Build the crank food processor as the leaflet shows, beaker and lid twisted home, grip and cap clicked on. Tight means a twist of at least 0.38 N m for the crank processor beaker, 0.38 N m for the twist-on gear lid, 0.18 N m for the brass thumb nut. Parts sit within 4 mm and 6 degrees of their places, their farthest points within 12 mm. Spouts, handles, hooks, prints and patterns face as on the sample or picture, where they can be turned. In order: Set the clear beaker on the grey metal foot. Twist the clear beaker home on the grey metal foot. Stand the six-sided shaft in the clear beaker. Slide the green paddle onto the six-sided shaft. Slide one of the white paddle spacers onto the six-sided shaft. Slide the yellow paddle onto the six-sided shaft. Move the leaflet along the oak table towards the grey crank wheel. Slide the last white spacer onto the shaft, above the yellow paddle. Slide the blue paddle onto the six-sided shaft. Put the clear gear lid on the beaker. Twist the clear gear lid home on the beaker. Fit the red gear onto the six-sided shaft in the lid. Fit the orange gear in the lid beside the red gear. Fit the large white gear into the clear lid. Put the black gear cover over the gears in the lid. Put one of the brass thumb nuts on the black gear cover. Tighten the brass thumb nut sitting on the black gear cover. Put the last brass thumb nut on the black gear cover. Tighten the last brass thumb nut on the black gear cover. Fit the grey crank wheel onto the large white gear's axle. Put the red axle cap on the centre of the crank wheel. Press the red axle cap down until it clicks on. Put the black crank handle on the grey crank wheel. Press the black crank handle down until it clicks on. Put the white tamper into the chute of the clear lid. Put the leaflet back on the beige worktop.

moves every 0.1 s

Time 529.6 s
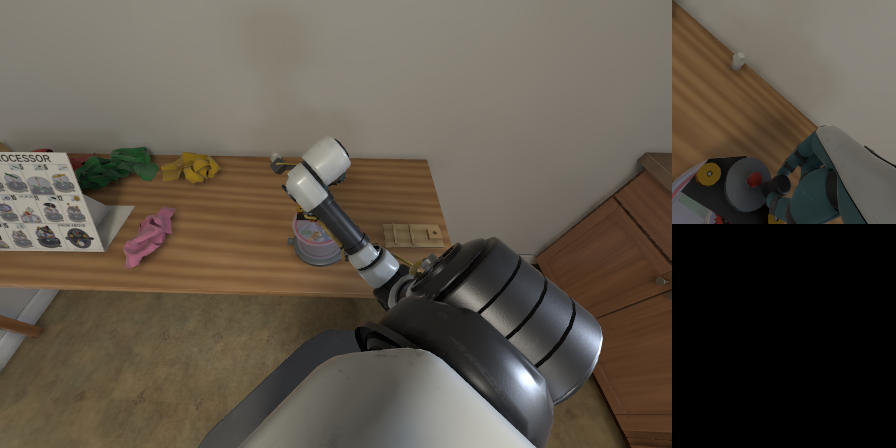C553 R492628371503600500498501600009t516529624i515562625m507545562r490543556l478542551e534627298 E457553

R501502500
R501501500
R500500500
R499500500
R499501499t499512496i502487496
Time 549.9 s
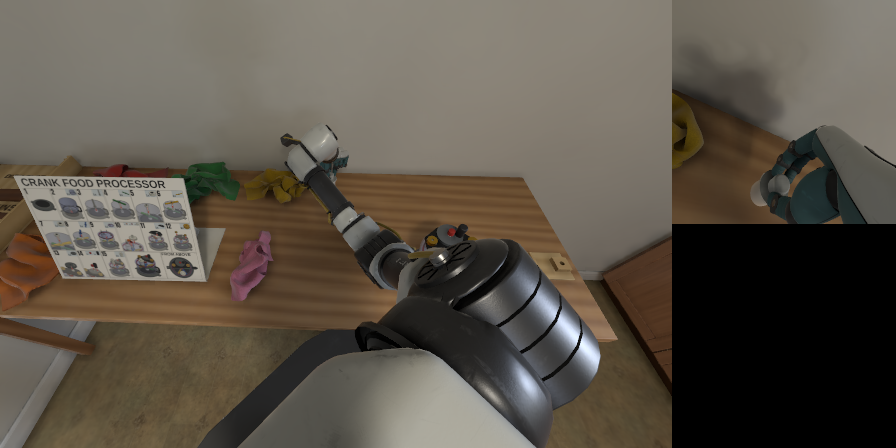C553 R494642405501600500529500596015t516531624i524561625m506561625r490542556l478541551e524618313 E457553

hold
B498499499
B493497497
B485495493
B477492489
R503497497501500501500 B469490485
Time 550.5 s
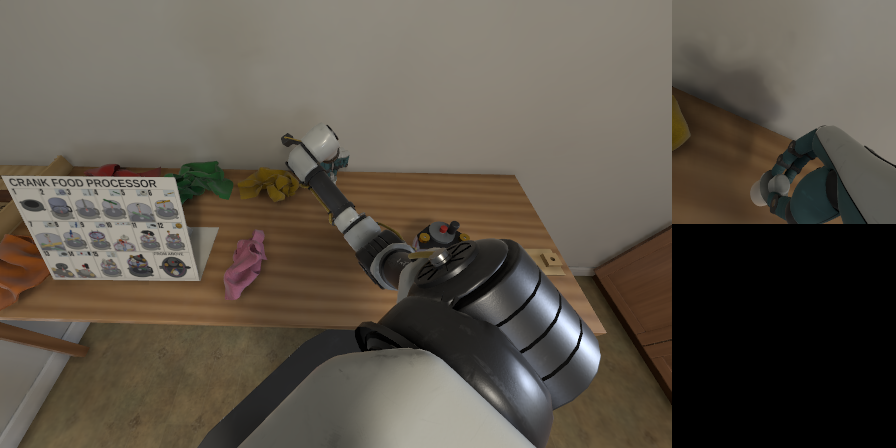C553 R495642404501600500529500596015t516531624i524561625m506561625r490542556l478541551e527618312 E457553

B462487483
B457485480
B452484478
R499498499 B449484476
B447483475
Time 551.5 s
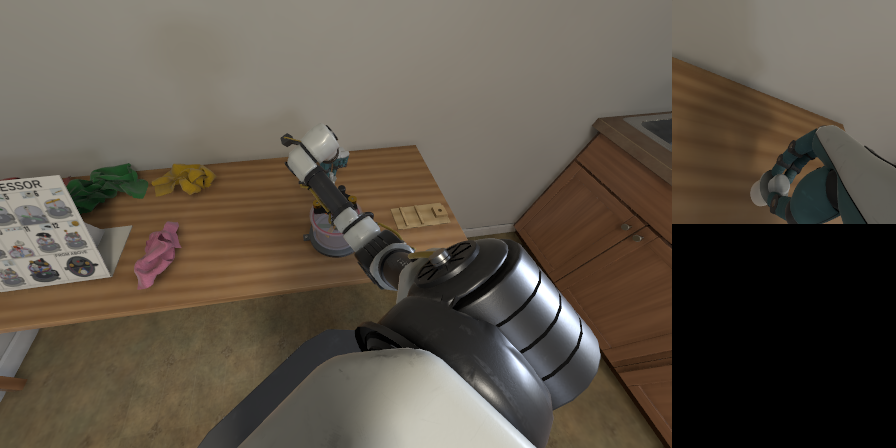C553 R494641405500600500529500596015t516531624i524561625m506561625r490542556l478541551e523618314 E457553

B459486481
B466489484
B472491487
B480493491
Rt500509498m500496499 B488495494
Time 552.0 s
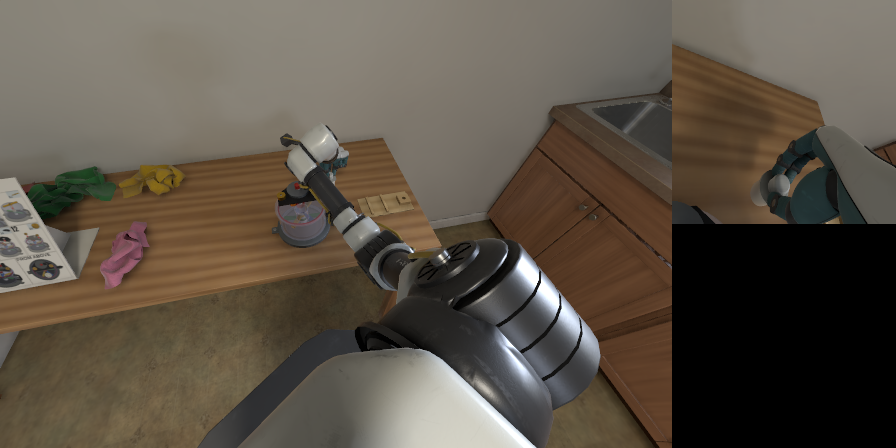C553 R493641405500600501529500596015t516531624i524561625m506561625r490542556l478541551e523618314 E457553

hold
hold
hold
hold
hold
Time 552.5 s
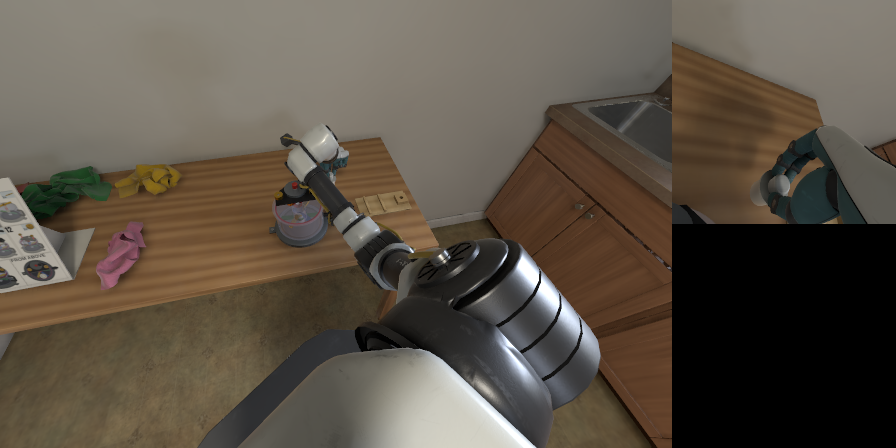C553 R494642405500600500529500596015t515531624i524561625m506561626r490542556l478541551e525618313 E457553

hold
hold
hold
hold
hold
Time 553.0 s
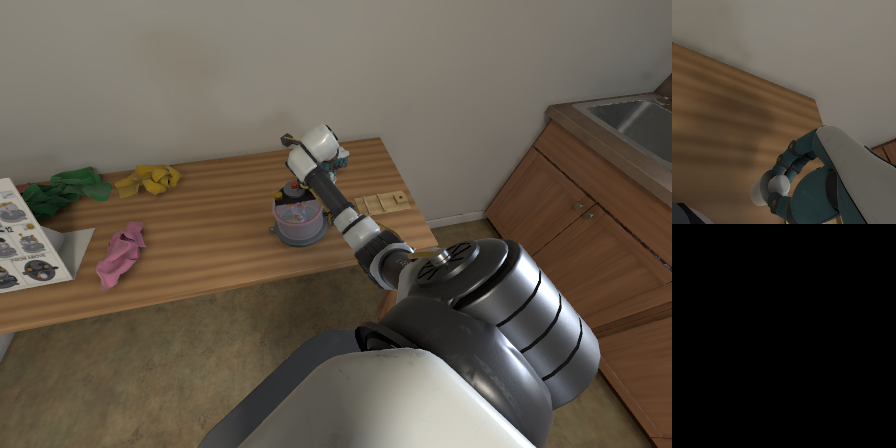C553 R494642405500600500529500596015t515531624i524561625m506561626r490542556l478541551e524618313 E457553

R500496499
R500483498
R500468498
R498457496
R496452492500499500500
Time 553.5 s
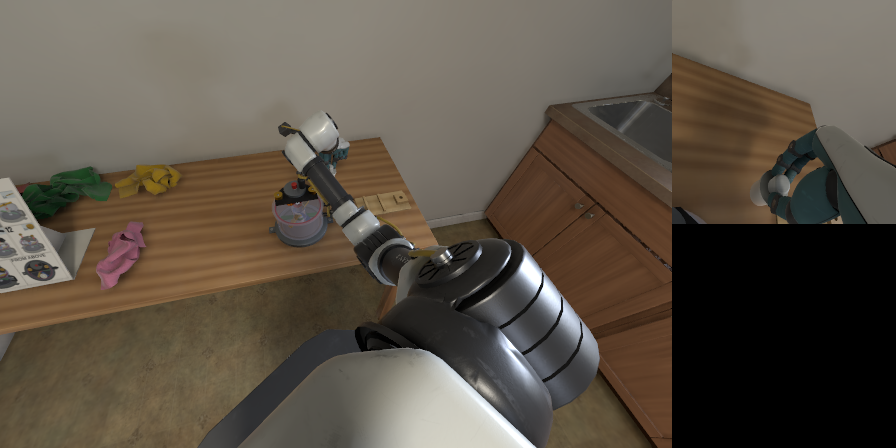C553 R494631404500600501529499596015t515531624i524561625m506561626r490542556l478541551e523616316 E457553

R490456480500496500500
R484464469500492500500
R479476460500489499500
R477484456500488499500
R476491454500488499500
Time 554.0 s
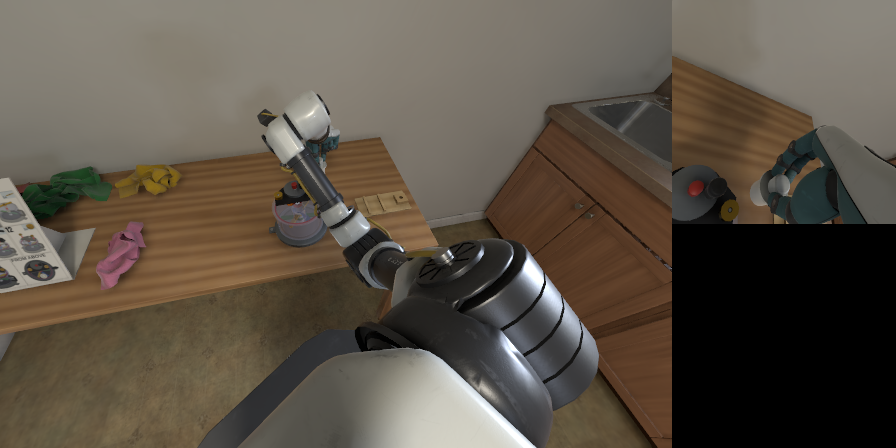C553 R486616389501600501515499599015t515531624i524561625m506561626r490543556l478541551e517617312 E457553

R476496454500489500500
R476501454500489500500
R477505455500489500500
R483511467500491499500
R490517480500495500500
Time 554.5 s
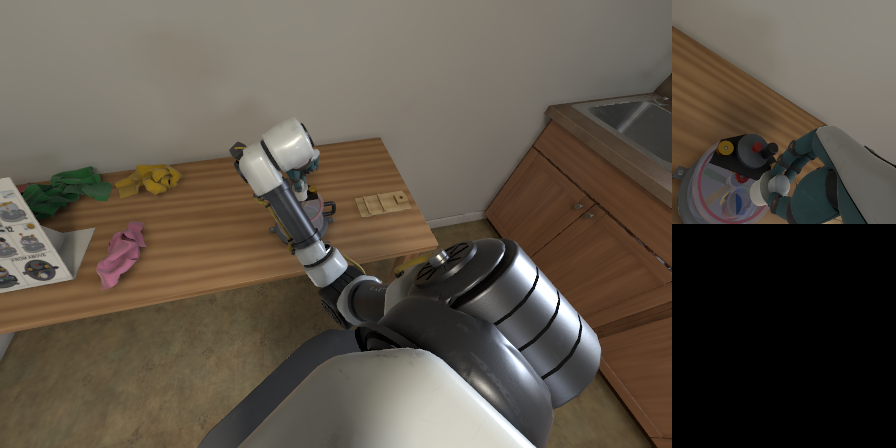C553 R475618368501600502496498600015t515531624i524561625m506561626r490543556l478541551e505625295 E457553

R496513491500498500500
R499505496
hold
hold
hold
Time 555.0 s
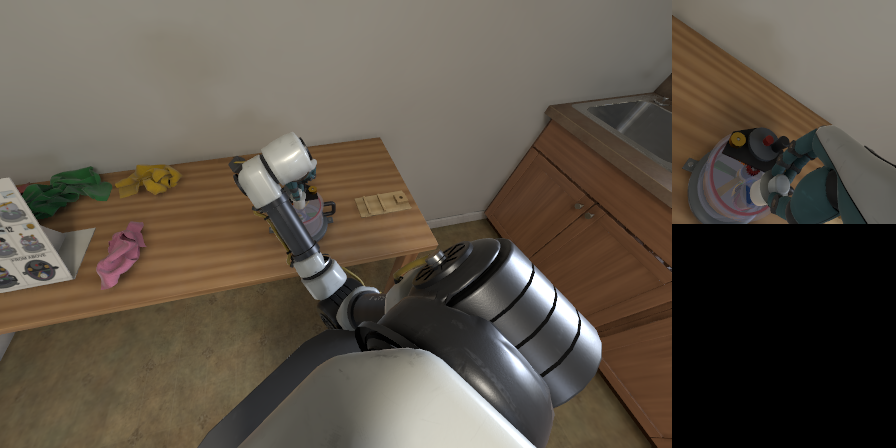C553 R474621366501600502494498600015t515531624i524561625m506561626r490543556l478541551e505627290 E457553

R498499499
R497500500
R496502500
R497503500500500499500
R498504499
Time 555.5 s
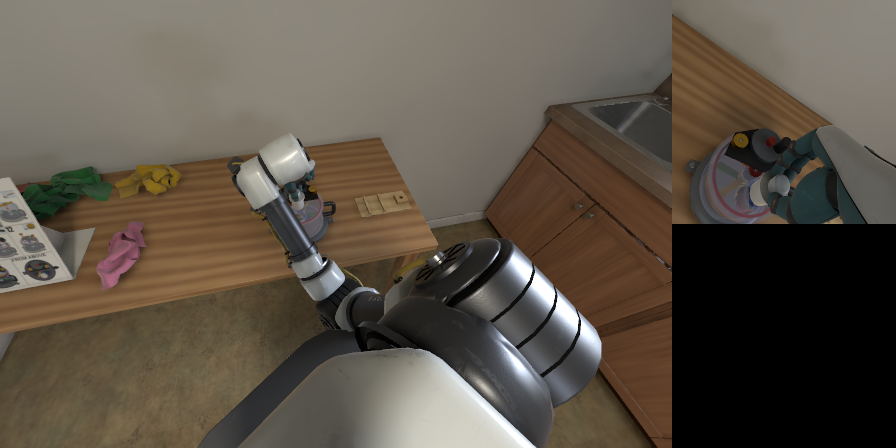C553 R473623366501600502494498600015t515531624i524561625m506561626r490543556l478541551e504627290 E457553

R498503499t502509498m500495498
R499504498
R500504498
R500504498
R500504499
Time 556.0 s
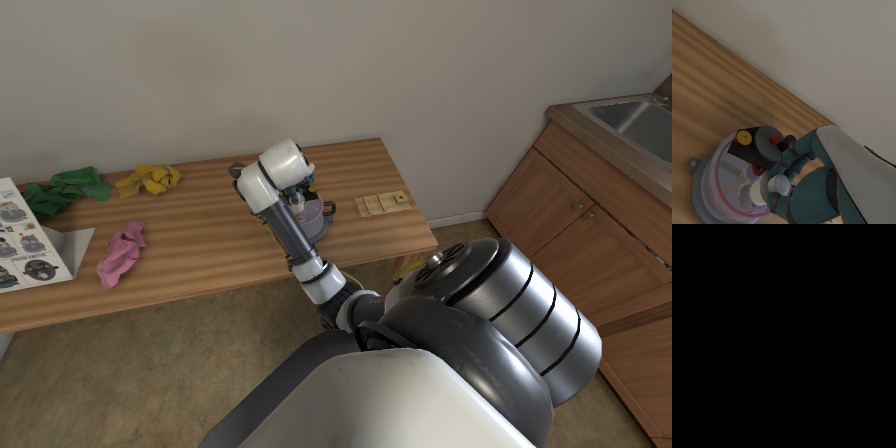C553 R472625366502600502494498600015t516530624i524561625m506561625r490543556l478541551e505627288 E457553

R499503499
hold
hold
hold
hold
R500498499
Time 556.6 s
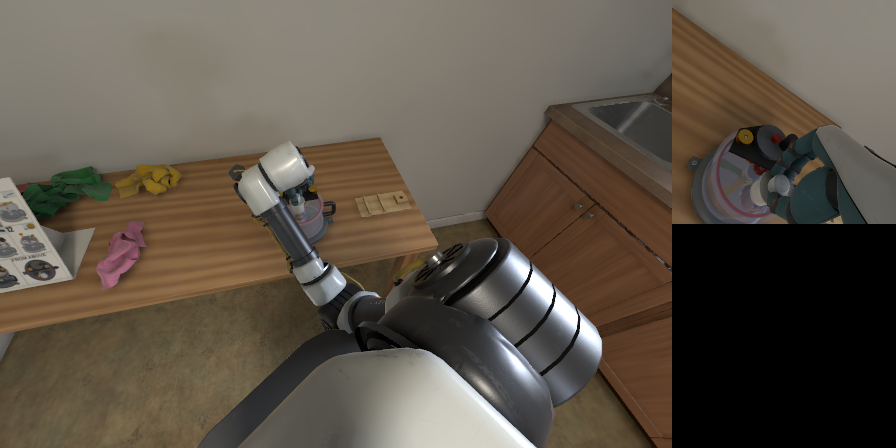C553 R472627366502600502494498600015t516530624i524561625m506560625r490543556l478541551e505628288 E457553

hold
R501499499
hold
hold
hold
R499503499
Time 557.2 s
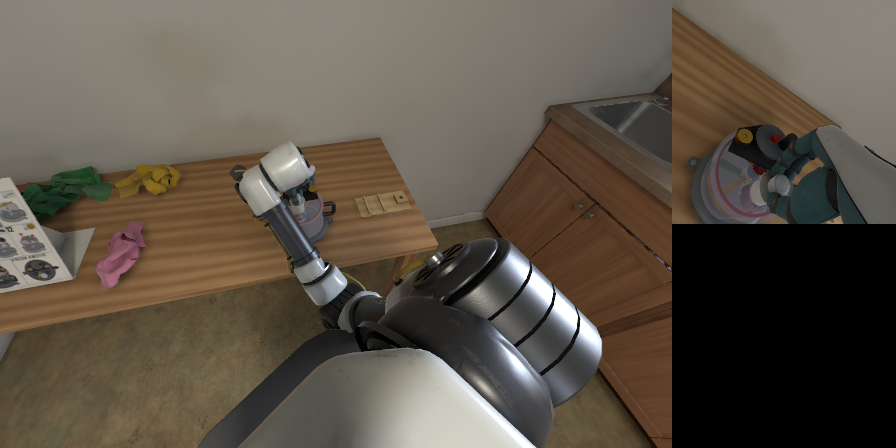C553 R473627366502600502494498600015t516530624i524561625m506560625r490543556l478541551e506628288 E457553

R499508498
R500511498
R500511498
R500510499t500509498m500496498
R499508499
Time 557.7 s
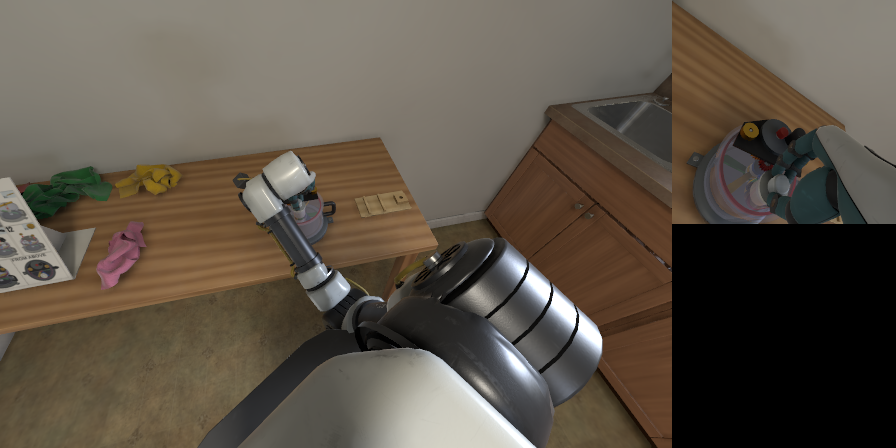C553 R473632366502600502494498600015t516530625i524561625m506560625r490543556l478541551e508629285 E457553

hold
hold
hold
Rt500505499i500498499m500498499
R500498499t501500500i500499500m500499500
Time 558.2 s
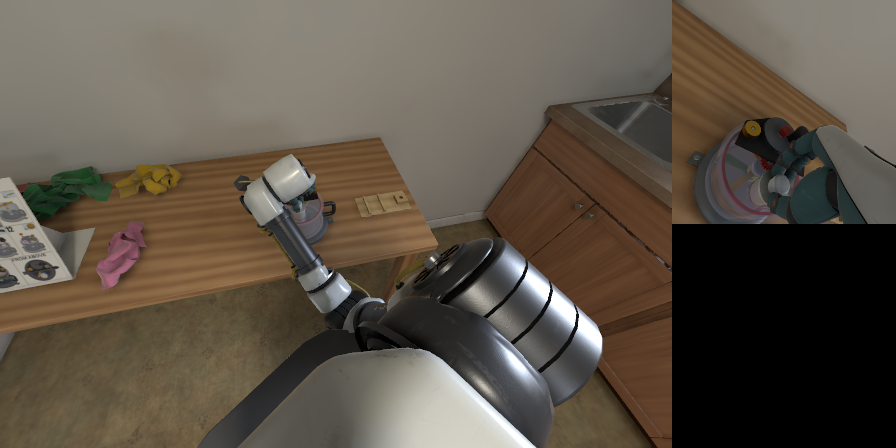C553 R472634366502600502494498600016t515530625i524561625m506561625r490543556l478541551e509629285 E457553

R500497499t500498500i500502500m500502500
R500495499t500496500i500504500m500504500
R500486499t500493500i500509500m500509500r500499502l500499501
R500476499500500501500m500508500r500497503l501497503
R500464499499500501500t500497500m500505500r500498506l501498505
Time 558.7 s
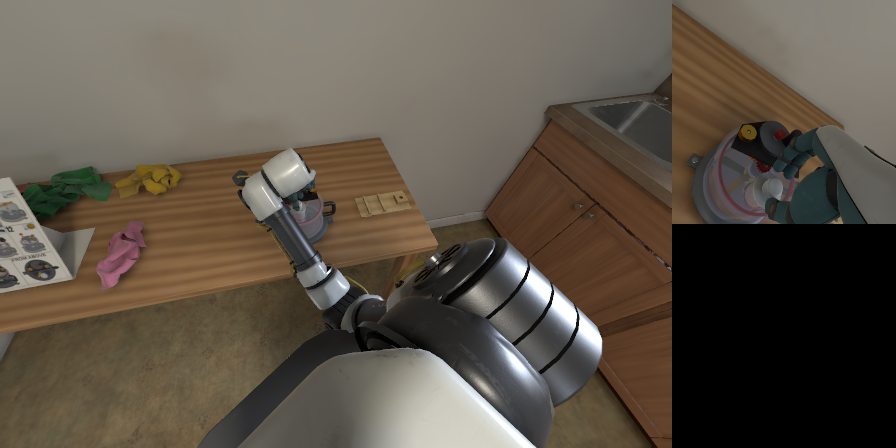C553 R473629366501600502494498600031t515523625i524569625m506569625r490541558l478540552e507628287 E457553

R499458499i500501500m500501500r500499504
R499460499499500501500t500501500r500500503
R500468499r500500502l500500502
R500480499499500500500r500500502
Rr500500502l500500502
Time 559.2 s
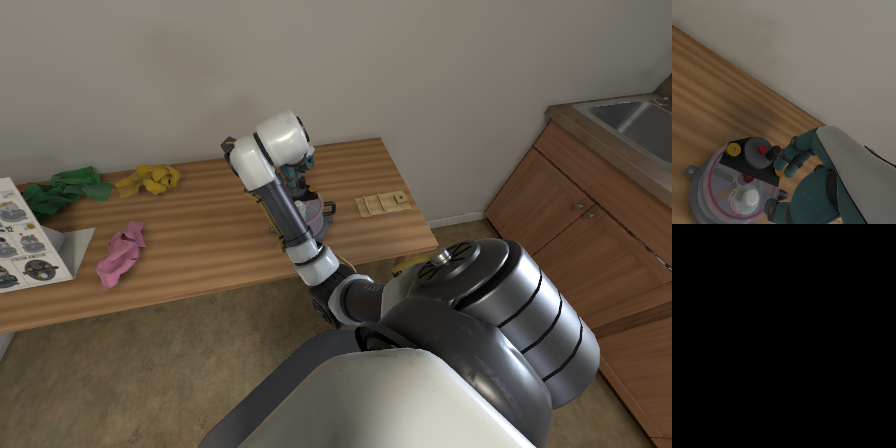C553 R473612366500600500494500600032t515523625i524570626m506570625r490540563l479539557e500622296 E457553

Rr500500502
R500499498r500500502l500500502
hold
B501501500
B504505501
B508511503
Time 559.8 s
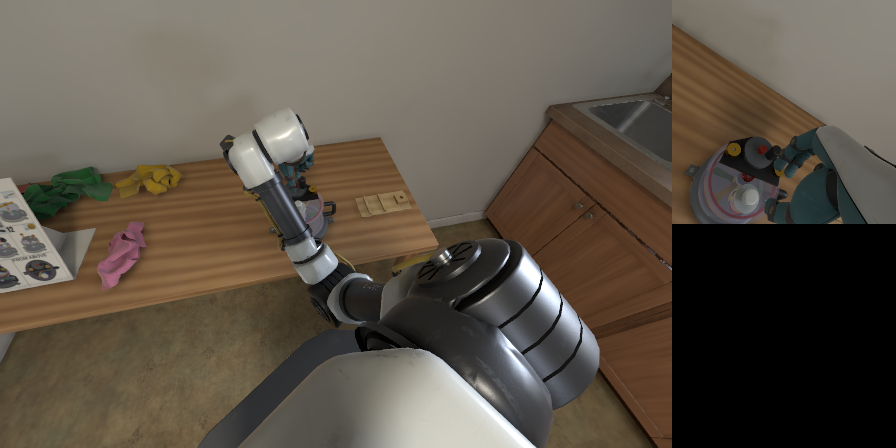C553 R472612366500600500494500600032t515523625i524570626m506570625r490540566l478539559e499622296 E457553

B512517505
B516523506
B520528508
B524533509
B527537510
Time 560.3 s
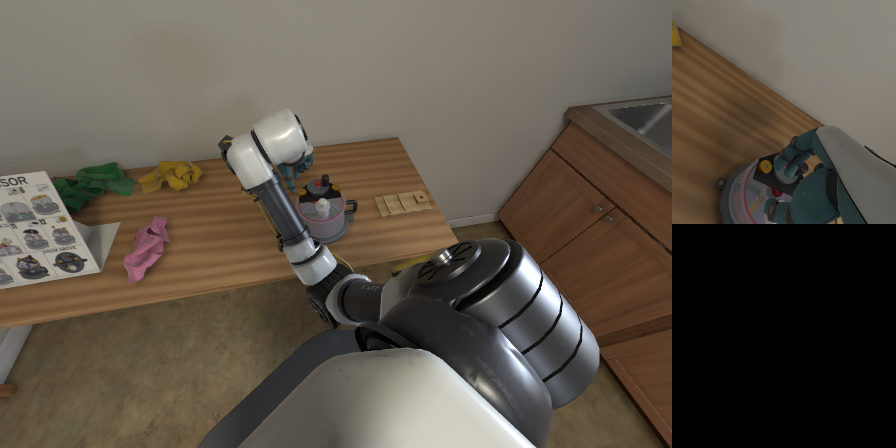C553 R472612366500600500494500600032t515523625i524570626m506570625r490540566l478539559e499622296 E457553

B530542511
B533546513
B535549513
B537551514
B539554515
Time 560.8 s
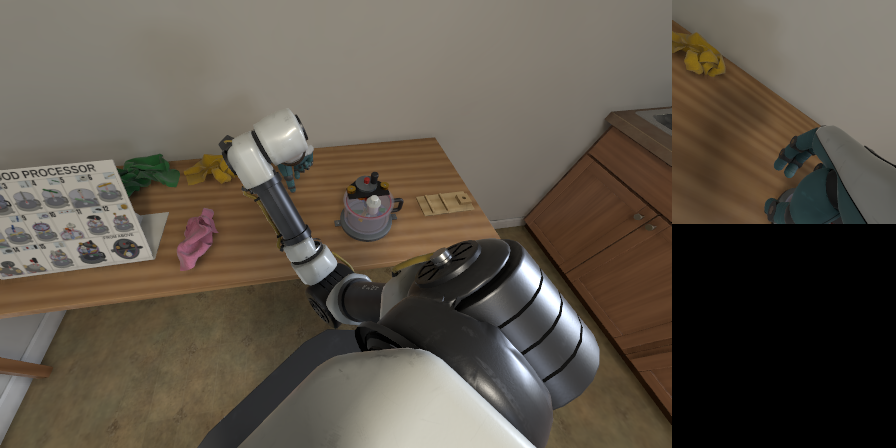C553 R472612366500600500494500600032t515523625i524570626m506570625r490540566l478539559e500622296 E457553

B541557516
B541557515
B541558516
B541558516
B542559516
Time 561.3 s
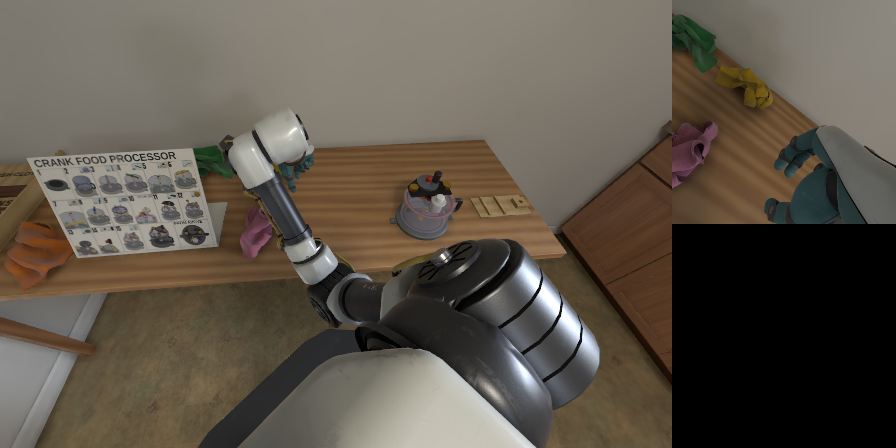C553 R473612366500600500494500600032t515523625i524570626m506570625r490540566l478539559e500622296 E457553

B541558515
B539555515
B538554515
B536550514
B534547513
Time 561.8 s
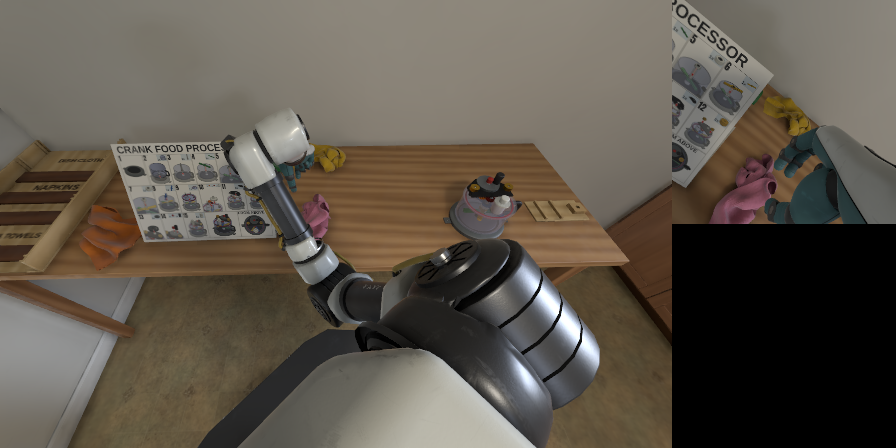C553 R473612366500600500494500600032t515523625i524570626m506570625r490540566l478539559e501622296 E457553

B531543511
B529540510
B526535510
B522530509
B517524507
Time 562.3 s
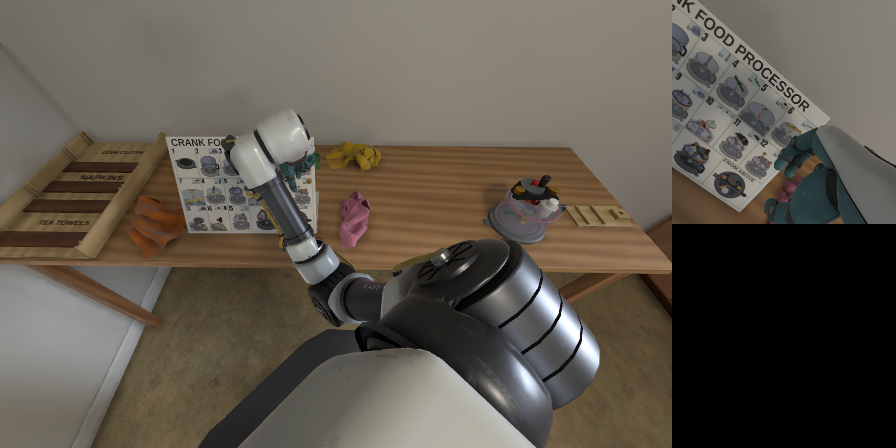C553 R473612366500600500494500600032t515523625i524570626m506570625r490540566l478539559e502622297 E457553

B514520505
B510514503
B506508502
hold
hold
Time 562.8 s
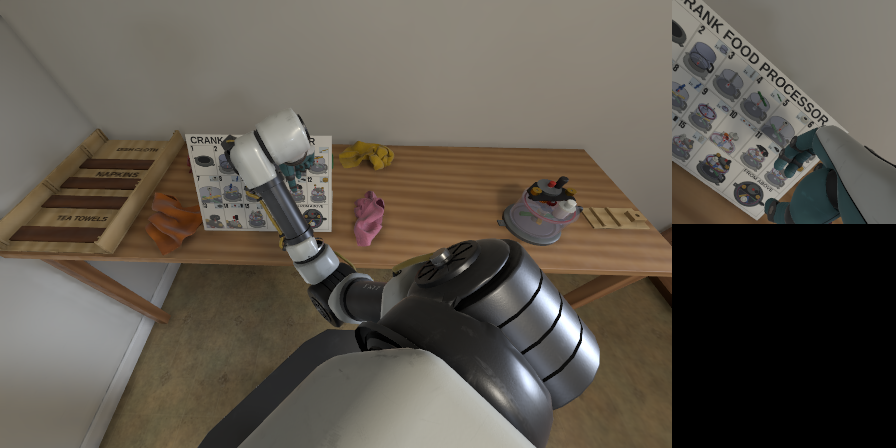C553 R473612366500600500494500600032t515523625i524570626m506570625r490540566l478539559e502622297 E457553

R494494510498501500500t500499500i500501500m500502500
R484489522496501500500t500498500i500502500
R475484532495502500500
R472483535494502500500
R472481537494502500500
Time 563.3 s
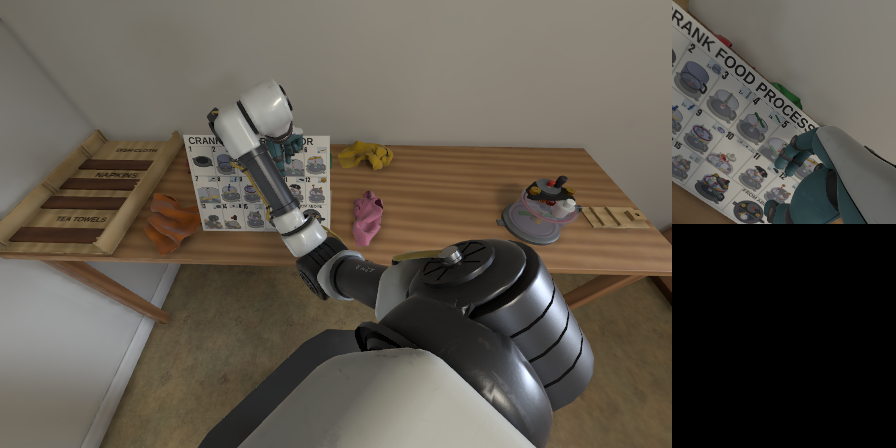C553 R466608376500600494496506600035t515522625i524572626m506572625r490540566l478539559e493612308 E457553

R474480537495502500500
R474480537495502500500
R475482537495502500500
R475486535495502501500
R477490531495502501500
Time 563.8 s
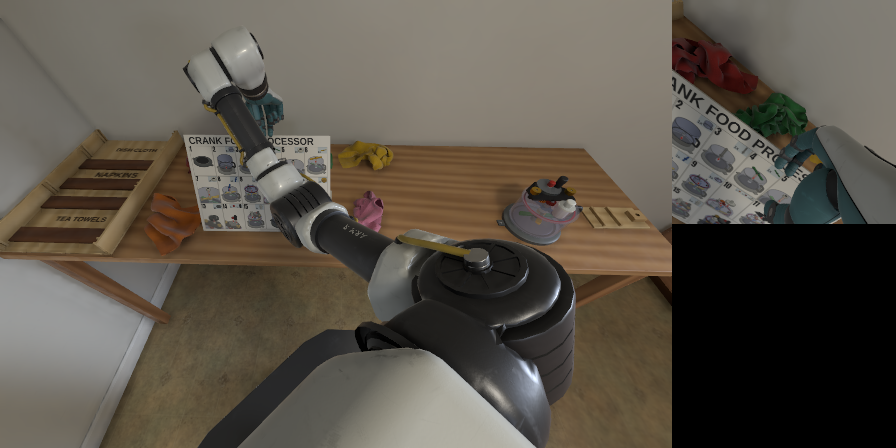C553 R451599397500598481500519598035t515522625i524572626m506572625r490540566l478539559e484588322 E457553

R479494528496502501500
R483498524497502500500
R487501517498501500500
R493500508
R498499501
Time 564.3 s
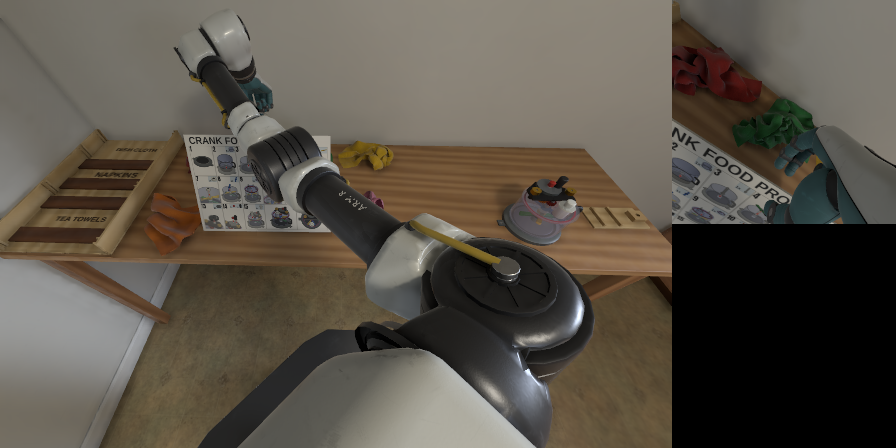C553 R443598408500597475502525597035t515522625i524572626m506572625r490540566l478539559e480567327 E457553

hold
hold
hold
hold
R499499497
hold
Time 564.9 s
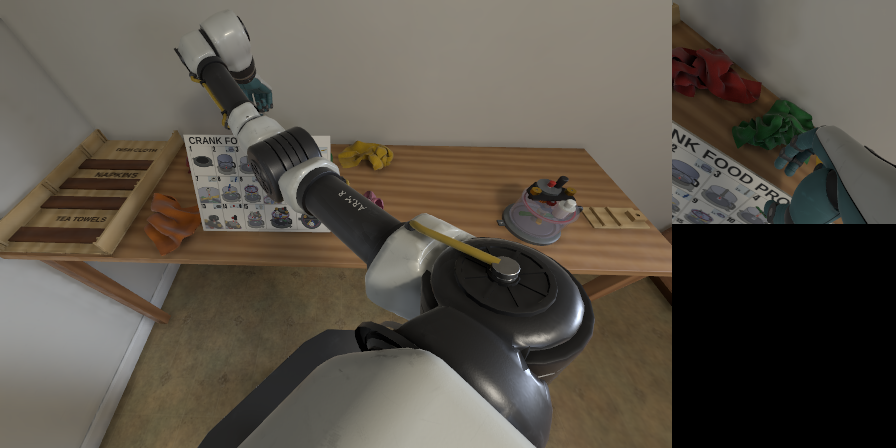C553 R443599408500597476502524597035t515522625i524572626m506572625r490540566l478539559e480568327 E457553

hold
hold
R500507496500499500500t500507500i500494500m500495500
R499516495
R499523493500499500500i500494500m500495500
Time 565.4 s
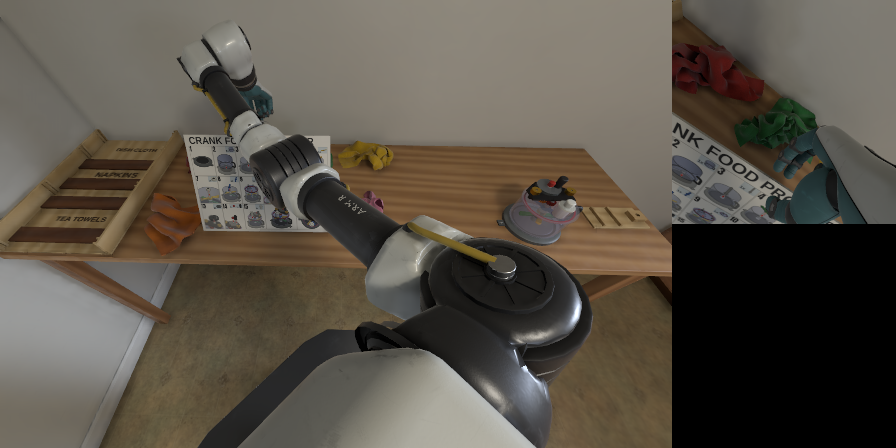C553 R443603407500597475501525597025t515527625i524567626m506568626r490540566l478539559e480571327 E457553

R499522493t500505499m500498499
R500521493t501512497i499494499m500494498r500500498l501500498
R500517493t499500500i500499500m500498500r500500501l501500500
R500510495i500501500r500500501
Rt499494501l500500501
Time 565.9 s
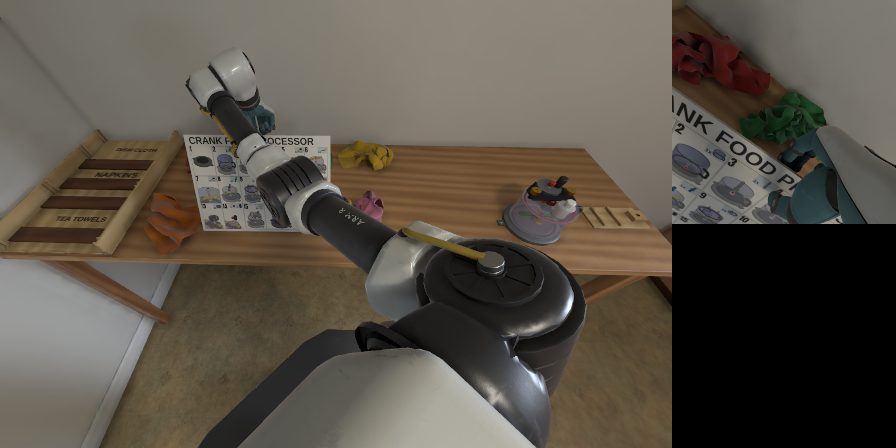C553 R442613405500597475501525597019t515530624i524564625m506564625r490540566l479539559e481579324 E457553

hold
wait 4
R501497498
hold
hold
R500499498500499500500
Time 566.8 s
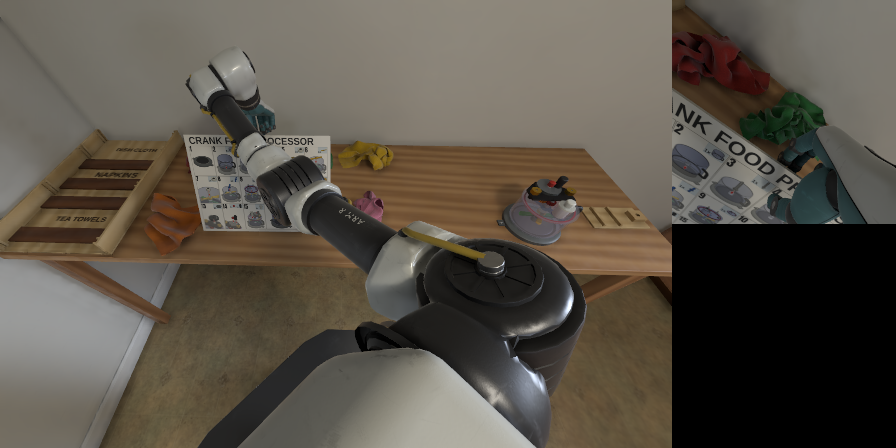C553 R443612405500597475501525597021t515529624i524565625m506564625r490540566l479539559e481579325 E457553

hold
R500498498t500505500i500495500m500495500
hold
Rt500505500i500495500m500495500
Rt500504500i500494500m500495500
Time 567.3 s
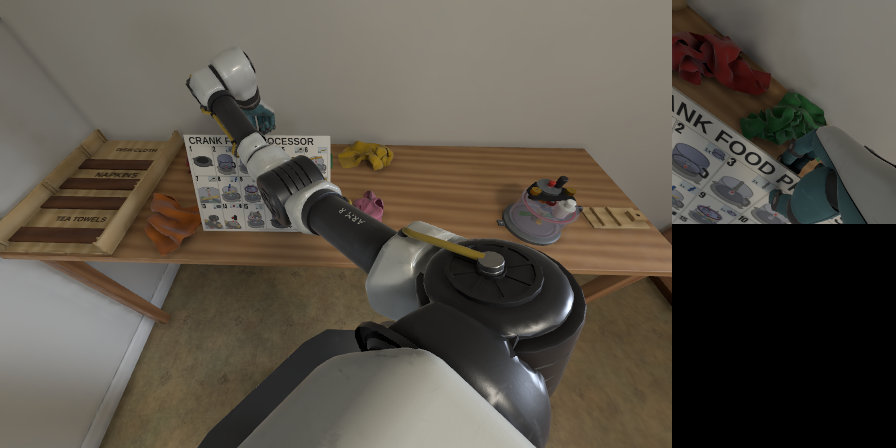C553 R443612405500597475500525597010t515534624i524560626m506559625r490540566l479539559e481579325 E457553

Rt500504500i500495500m500495500
Rt500504500i500494500m500495500
Rt500504500i500494500m500495500
Rt500504500m500499500
Rt500501499i499497499m500499499
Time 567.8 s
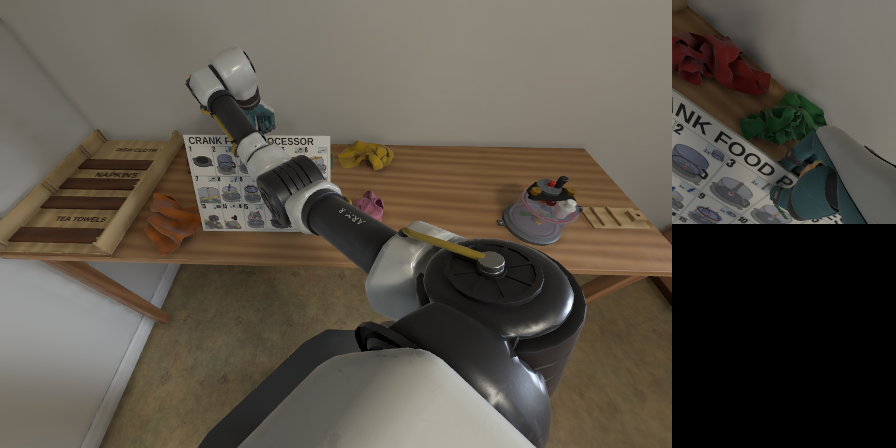C553 R443612405500597475500525597001t515538625i525553626m506554626r490540566l479539559e481579324 E457553

Rt501511496i498494497m500494497r500500498l500500499
Rt503521491i497489495m499489494r500500497l500500497
Rt504527487i496486493m499487492l501500497
Rm498488493r500500497
R500497497t503526488i496486494r500500497l501501497
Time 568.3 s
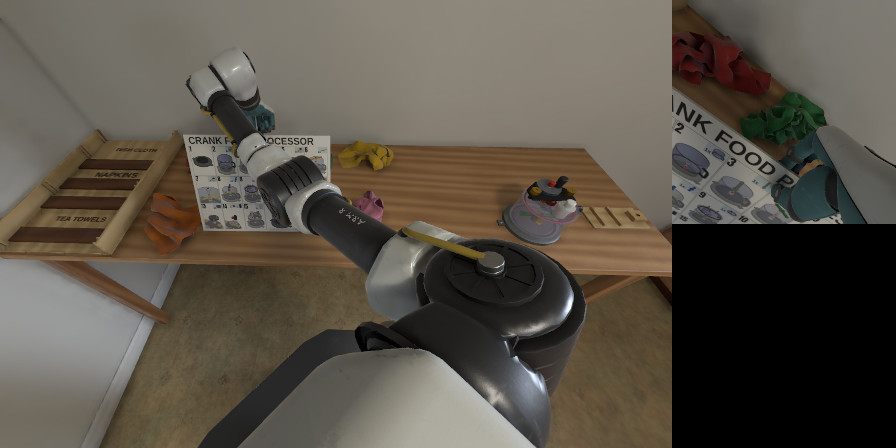C553 R443613404500597475500525597000t515540623i523553625m508553625r490540563l479539556e481579324 E457553

R500493489m497487493
R500489481r500500497l500500498
R500487475r500500497l500500498
R500487473
R500485475500500500500
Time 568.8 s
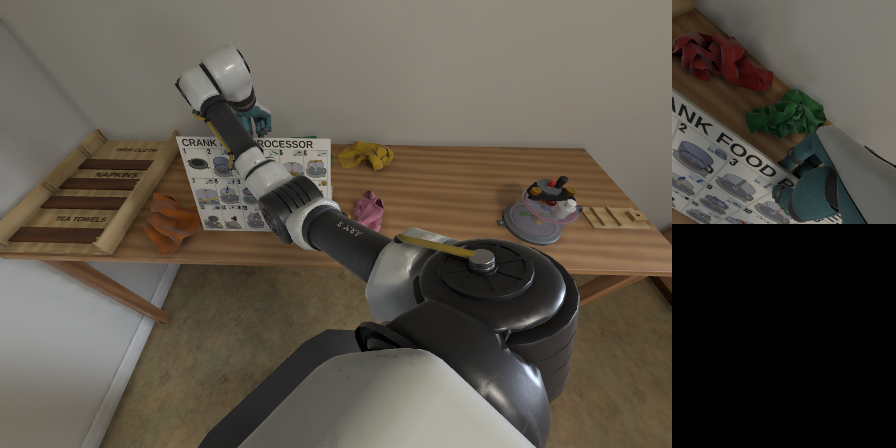C553 R443608395500597476500524597000t514540624i523552625m501552625r491540558l479540553e481587320 E457553

R500482479r499501498l500501499
R500477487
R500472494
R500469498t503526488r500502499l500501499
R500469499
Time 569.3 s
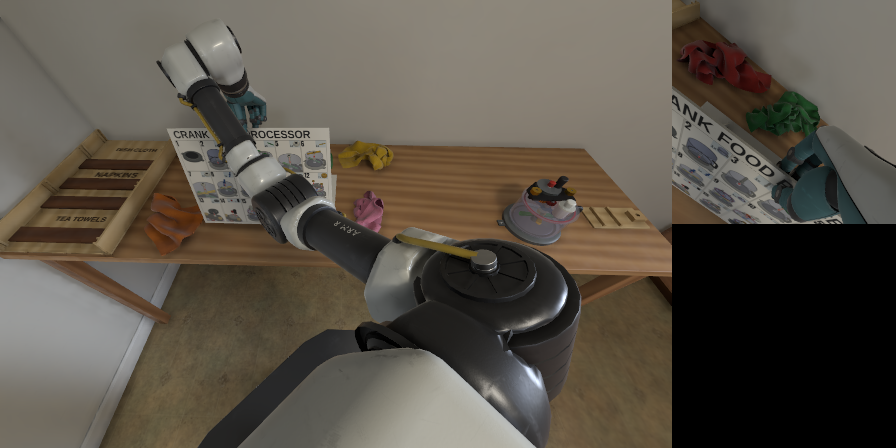C553 R443596391500597476500524597000t514540624i523552626m502551624r490542557l478541551e479585319 E457553

R500470498
R500471498
R500472498
R500475499
R500483498
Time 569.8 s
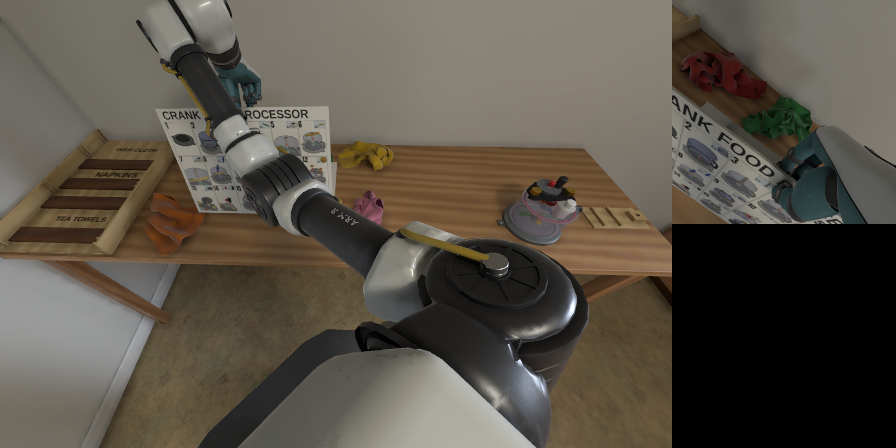C553 R443584391500597476500524597000t514540624i523552626m502551624r490542556l478541551e476576322 E457553

Rt502526488i497485493r500501499
hold
hold
hold
R510498510500499500500
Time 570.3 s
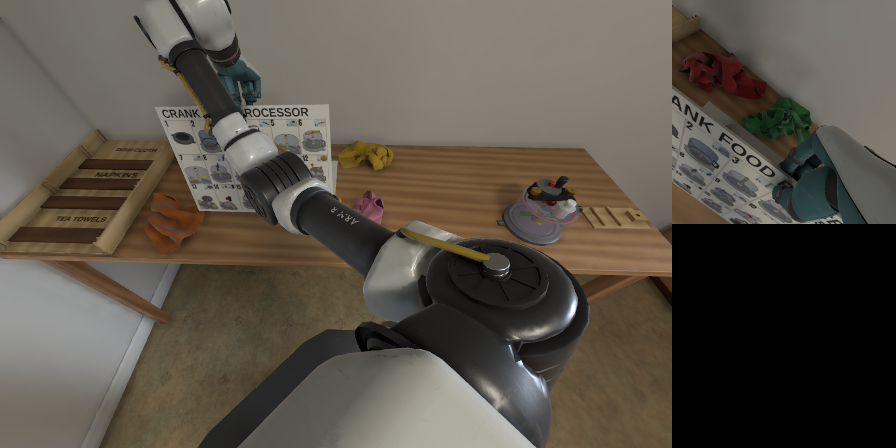C553 R443583391500597476500524597000t513540624i520552625m502551624r490543556l478541551e476576322 E457553

R521498523500498500500
R531497533500498500500
R535497536500497500500
R538497535501496500500
R540498531501496500500t502526488
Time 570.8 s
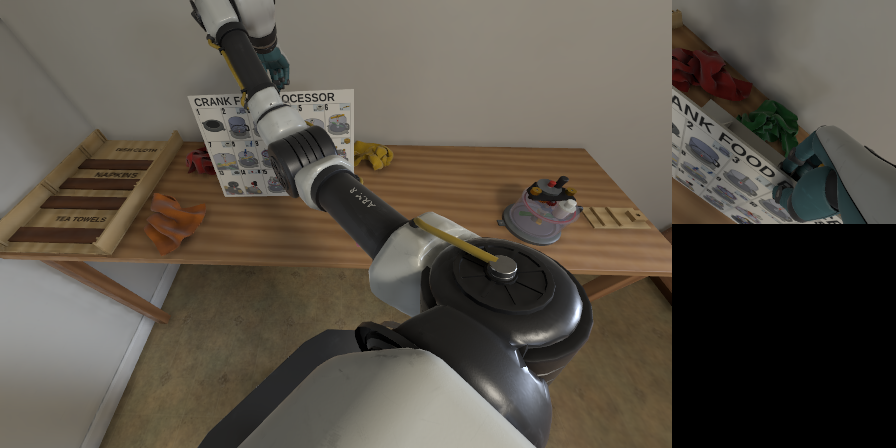C553 R459584409501597475494525597000t513540624i520552625m501551624r490543556l478541551e486570331 E457553

R542497527501496500500
R545497524500496500500
R548497519500496500500
R550498514500496500500
R551498509501496500500t501526487
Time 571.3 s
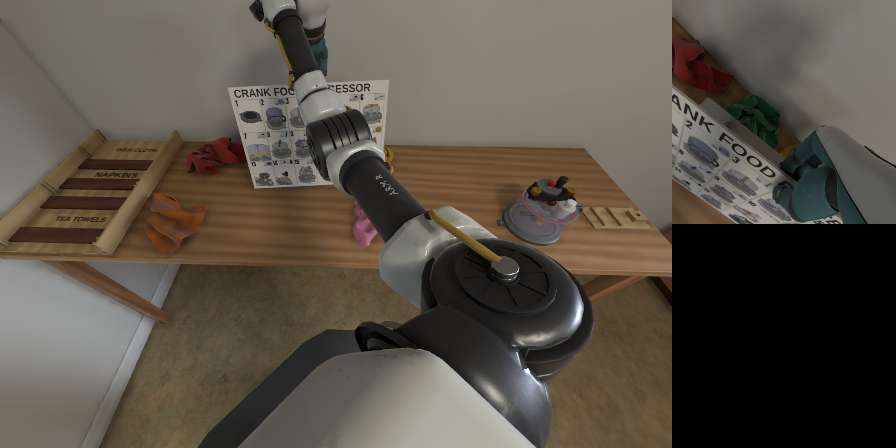C553 R483584420503597475487525596000t513540624i520552625m501551624r490543556l478541551e500567339 E457553

R553497504501496500500
R552497498500496500500
R553497494500496500500
R552498490500496500500
R551498487500497500500
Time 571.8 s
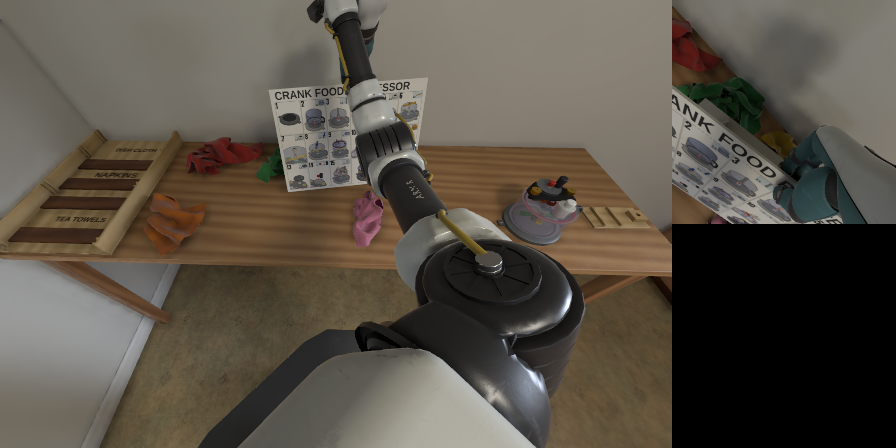C553 R510584419504597476480524595000t512539623i520552625m501551624r490543556l478541551e521574342 E457553

R544497487500497500500
R534497489t500526488m504488493
R519497492500499499500
hold
hold
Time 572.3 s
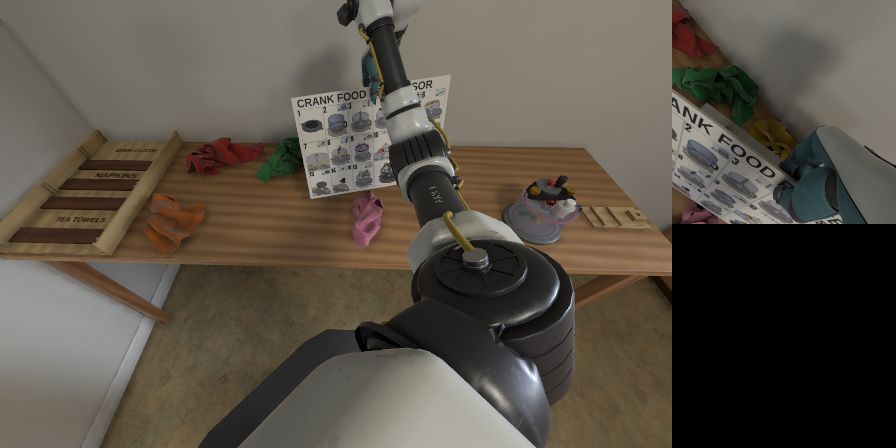C553 R522584416506597477478524595000t512539624i520552625m501551624r490543556l478541551e536578341 E457553

hold
hold
hold
B499498499
B498494498
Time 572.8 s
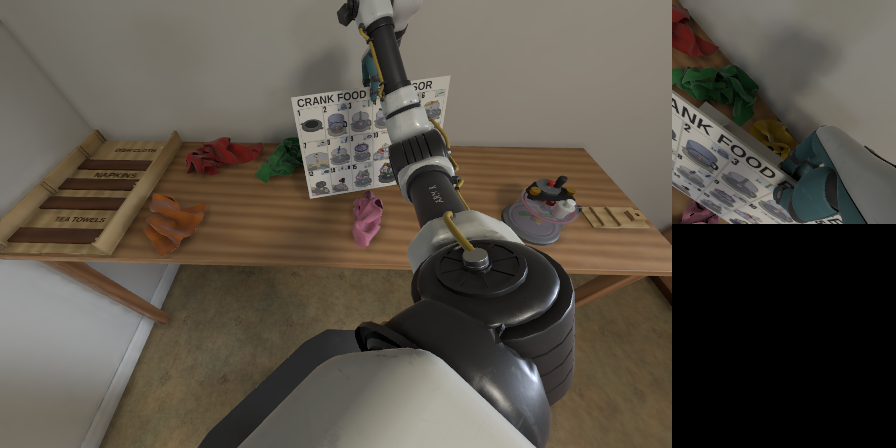C553 R522584416506597477478524595000t512539624i520552625m501551624r490543556l478541551e537578341 E457553

B497491498
B496488497
B494485496
B493481495
B492478494
